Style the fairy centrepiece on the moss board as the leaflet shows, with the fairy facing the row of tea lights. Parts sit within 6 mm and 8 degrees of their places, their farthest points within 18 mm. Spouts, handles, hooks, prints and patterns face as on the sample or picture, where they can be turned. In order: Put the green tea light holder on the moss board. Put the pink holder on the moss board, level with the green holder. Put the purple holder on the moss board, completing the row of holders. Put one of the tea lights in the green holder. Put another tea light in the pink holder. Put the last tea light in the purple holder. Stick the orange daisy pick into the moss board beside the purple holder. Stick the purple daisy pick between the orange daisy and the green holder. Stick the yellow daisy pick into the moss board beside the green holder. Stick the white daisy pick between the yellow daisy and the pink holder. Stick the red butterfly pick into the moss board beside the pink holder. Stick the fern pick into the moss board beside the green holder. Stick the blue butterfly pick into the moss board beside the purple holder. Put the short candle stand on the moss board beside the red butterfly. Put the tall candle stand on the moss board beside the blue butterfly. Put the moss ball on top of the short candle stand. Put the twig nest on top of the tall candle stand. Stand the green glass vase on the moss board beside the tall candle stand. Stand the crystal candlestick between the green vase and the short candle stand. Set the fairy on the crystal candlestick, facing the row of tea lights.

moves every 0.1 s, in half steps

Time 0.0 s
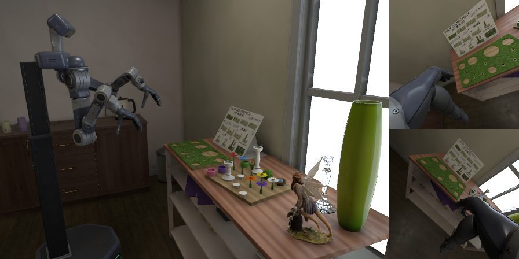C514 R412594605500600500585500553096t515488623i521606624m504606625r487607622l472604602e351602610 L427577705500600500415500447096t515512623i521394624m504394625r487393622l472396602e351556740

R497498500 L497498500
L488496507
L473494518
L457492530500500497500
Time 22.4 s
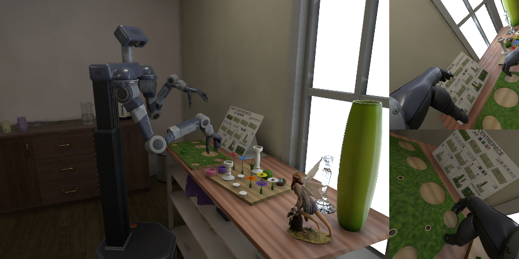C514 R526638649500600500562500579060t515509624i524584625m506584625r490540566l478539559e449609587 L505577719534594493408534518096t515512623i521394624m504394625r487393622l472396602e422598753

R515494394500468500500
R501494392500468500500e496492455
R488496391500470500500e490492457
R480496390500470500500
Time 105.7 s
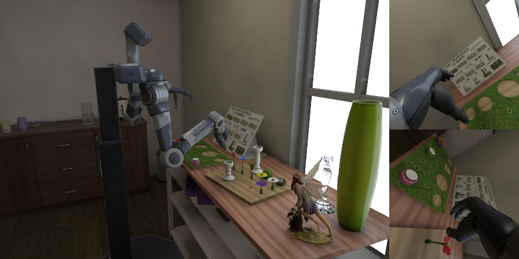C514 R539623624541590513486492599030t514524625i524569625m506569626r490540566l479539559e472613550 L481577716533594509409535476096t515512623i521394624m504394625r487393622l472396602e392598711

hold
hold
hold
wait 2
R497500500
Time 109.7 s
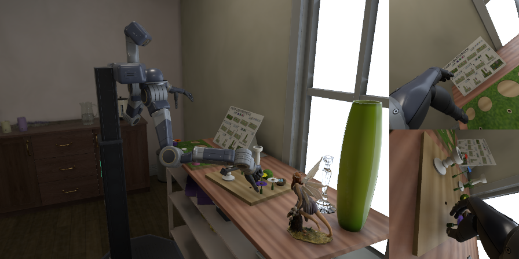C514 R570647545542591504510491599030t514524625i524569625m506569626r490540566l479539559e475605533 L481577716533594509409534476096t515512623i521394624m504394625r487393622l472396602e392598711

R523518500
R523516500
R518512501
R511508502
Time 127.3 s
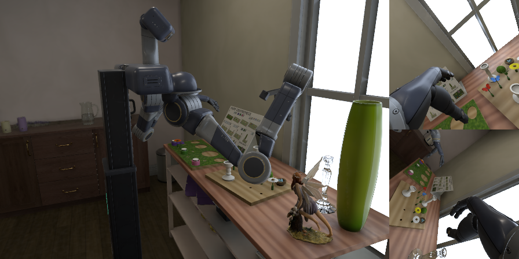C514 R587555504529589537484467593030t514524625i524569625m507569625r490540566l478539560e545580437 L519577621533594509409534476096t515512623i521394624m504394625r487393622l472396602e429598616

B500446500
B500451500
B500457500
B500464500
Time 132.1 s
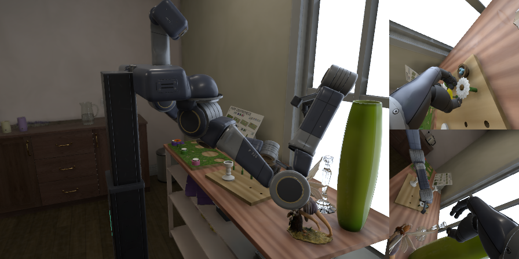C514 R599555473529589537484467593030t514524625i524569625m507569625r490540566l478539560e558580406 L588643560476590536429509431029t515475624i524431626m506432625r490460566l479461559e514593567

L494510509500500500500
L495502504
hold
hold
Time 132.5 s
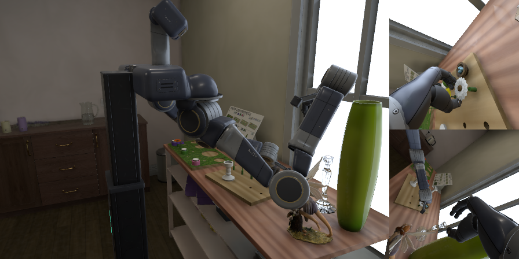C514 R599555473529589537484467593030t514524625i524569625m507569625r490540566l478539560e558580406 L587645561476590536429509430029t515475624i524431626m506432625r490460566l479461559e514593567

hold
hold
hold
L492506509
L486512518
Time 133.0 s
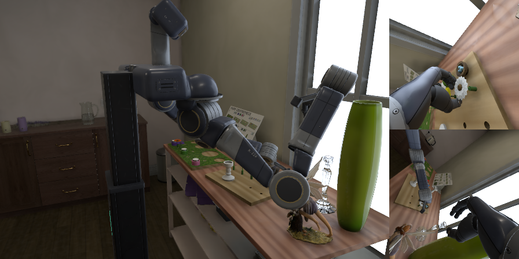C514 R599555473529589537484467593030t514524625i524569625m507569625r490540566l478539560e558580406 L586646563476590536429509430029t515475624i524431626m506432625r490460566l479461559e513593568

L484514522
L482516523
L482518523
L484518522
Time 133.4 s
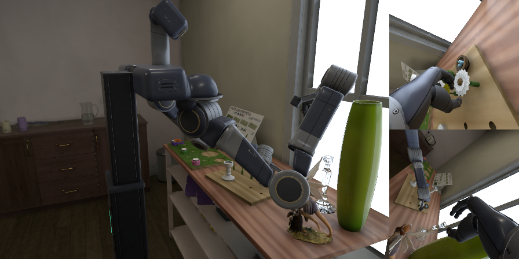C514 R599555473529589537484467593030t514524625i524569625m507569625r490540566l478539560e558580406 L583649567476590536429509431029t515475624i524431626m506432625r490460566l479461559e509596570

L488512517
L490508513
hold
L497500502
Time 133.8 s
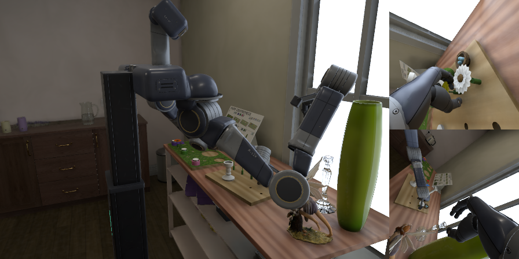C514 R599555473529589537484467593030t514524625i524569625m507569625r490540566l478539560e558580406 L582651570476590536429509431029t515475624i524431626m506432625r490460566l479461559e506597571

hold
hold
hold
Lt500495500i500506500m500505500
hold
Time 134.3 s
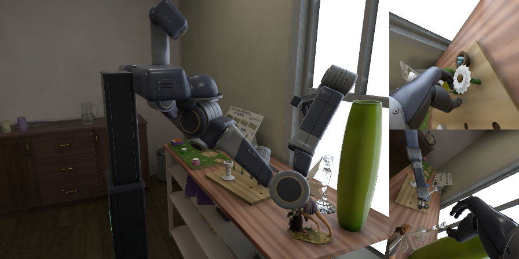C514 R599555473529589537484467593030t514524625i524569625m507569625r490540566l478539560e558580406 L582651570476590536429509431024t515473624i524433626m506434625r490460566l479461559e506597571

Lt500495500i500506500m500505500
Lt500495500i500506500m500505500
Lt500496500i500506500m500505500
Lt500496500i500506500m500505500
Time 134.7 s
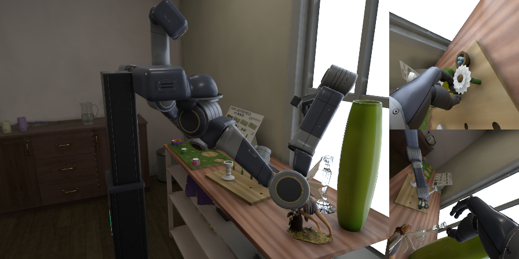C514 R599555473529589537484467593030t514524625i524569625m507569625r490540566l478539560e558580406 L582651570476590536429509431012t515467624i524441626m506440625r490460566l479461559e506597571

Lt500495500i500506500m500505500
Li500506500m500505500
Lt500495500i500507500m500505500
Lt500498499i499503499m500501499
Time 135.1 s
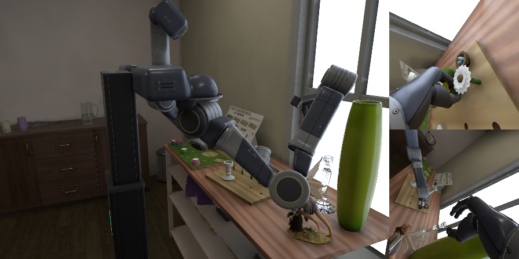C514 R599555473529589537484467593030t514524625i524569625m507569625r490540566l478539560e558580406 L582651570476590536429509431005t515465625i525446627m506444626r490460566l479461559e506597571

Lt501491497i498505498m500503498r500500499
Lt502484494i497507496m500506496r500500497l500500498
Lt502484495i499505497m500506497l501500497
Lt502485495r500500497
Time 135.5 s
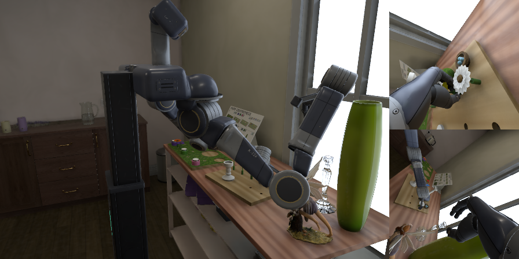C514 R599555473529589537484467593030t514524625i524569625m507569625r490540566l478539560e558580406 L582651569476590536429509431003t515464624i524446626m506444625r490460564l479461557e506597571

L496494501t502487496r500500497l501499497
L497484502r500500497
L498470501r500500497l500500498
L498458501r500500497l500500498
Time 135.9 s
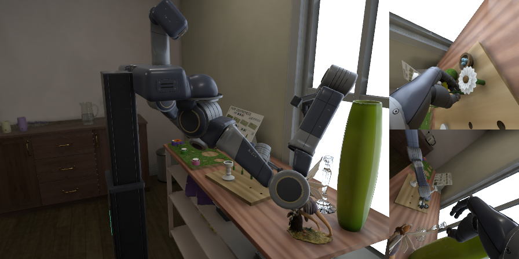C514 R599555473529589537484467593030t514524625i524569625m507569625r490540566l478539560e558580406 L582647570476590536429509431003t515464624i524446626m506444625r490460561l479461555e506596572

L498444501e508484517
L497430500r500499497l500499498e512480519
L497414502e513476518
L495400506e517470520
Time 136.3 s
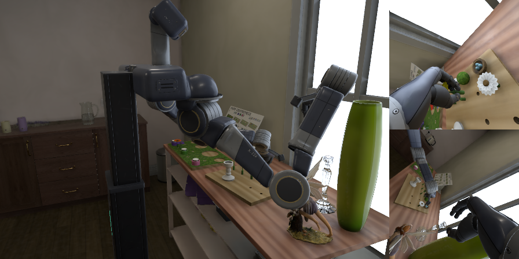C514 R599555473528589537484467593030t514524625i524569625m507569625r490540566l478539560e558580406 L582630570477590536429509431003t515463624i524446626m506444625r490459558l479460552e508593576

L494394515t501486495i498507497m499507497r499499499l500499499e517466522
L490396527500498500500t502484494m499508496e513464528
L485408546500496500500t502483494i497508497r500499499l500499499
L479424568500494500500t502482493m500509495r500499499l500499499
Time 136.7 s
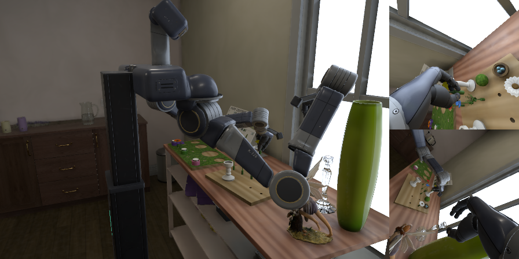C514 R599555473528589537484467593030t514524625i524569625m507569625r490540566l478539560e558581406 L580609578476591535430509429002t515463624i524447625m506444625r490458557l478459551e510585582

L472448586500494500500
L469472598500494500500r500499499
L470492603500494500500e451496542
L470508603500494500500e448500537
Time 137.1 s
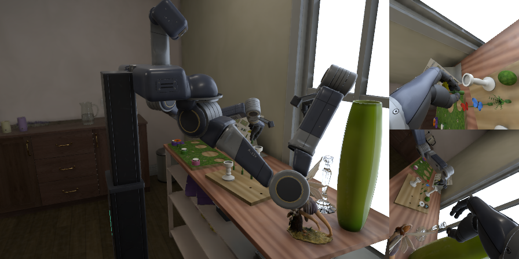C514 R599555473529589537484467593030t514524625i524569625m507569625r490540566l478539560e558580406 L573604599474591534433509426002t515463624i523446626m506444625r490457556l478458551e502583591

L468518604500494500500e447506530
L467524602500494500500e448508524
L463526598500494500500e449508518
L456526595500494500500e448508514
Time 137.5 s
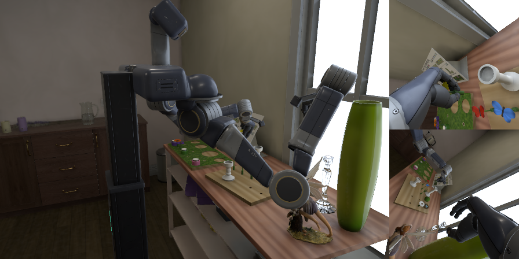C514 R599555474529589537484467593030t514524625i524569625m507569625r490540566l478539560e558580406 L566609621472591532437508423002t515463624i523446626m506444625r490457556l478458551e490585597

L450524593502494499500e447510512
L442524589502494499500e444512509
L433526580500494500500e442512506
L428526574500494500500
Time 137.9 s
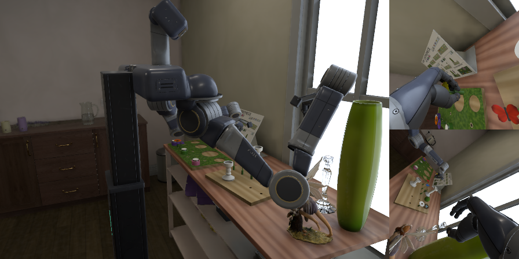C514 R599555474529589537484467593030t514524625i524569625m507569625r490540566l478539560e558580406 L553615641471591531441508420002t515463624i523446626m506444625r490457556l478458551e476587599

L420524567502494499500
L413524560502492499500
L410524553500492500500e435516486
L406524545500494500500e432514483
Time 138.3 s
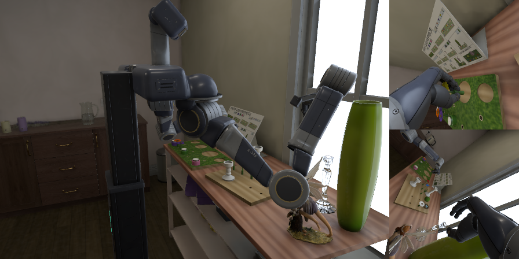C514 R599555474529589536484467593030t514524625i524569625m507569625r490540566l478539560e558580406 L533621654469591529445508417002t515463624i523446626m506444625r490457556l478458551e462592597

L403524540500494500500
L400524537500494500500
L401526534500494500500
L401528534500494500500e446514468
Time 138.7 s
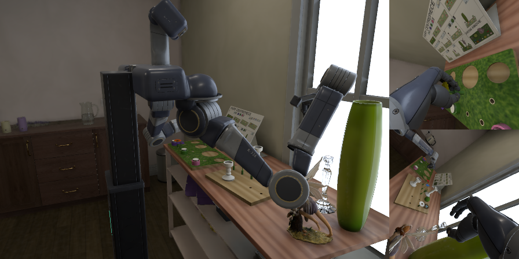C514 R599555474529589536484467593030t514524625i524569625m507569625r490540566l478539560e558580406 L512627662468591528449508415002t515463624i523446626m506444625r490457556l478458551e448596590

L402534533501494502500e450510467
L407542532501494502500e459510466
L419548528500496500500
L437552522
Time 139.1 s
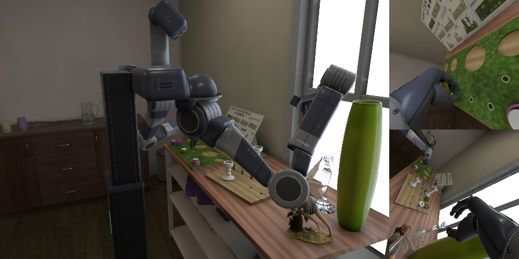C514 R599555474529589536484467593030t514524625i524569625m507569625r490540566l478539560e558580406 L493637669467591526452508413002t515463624i523446626m506444625r490457556l478458551e438599582

L456548515
L475542506
L488530501t501483494i499508497m499510495
L494516499
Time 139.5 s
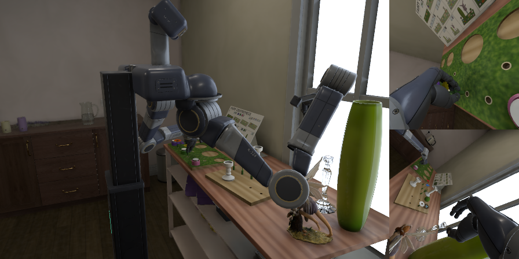C514 R599555474529589536484467593030t514524625i524569625m507569625r490540566l478539560e558580406 L488645671467591527452508413002t515463624i524447625m506444625r490457556l478458551e437601578

L497508500
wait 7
L499498498
hold
hold
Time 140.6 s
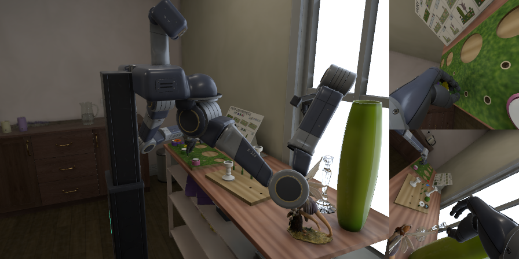C514 R599555474529589536484467593030t514524625i524569625m507569625r490540566l478539560e558580406 L488646671467591527452508413001t515462624i524447625m506444625r490457556l478458551e437601578

L499498496499502498500
L498498494496506498500
L497500492496510498500
L498502491497508500500
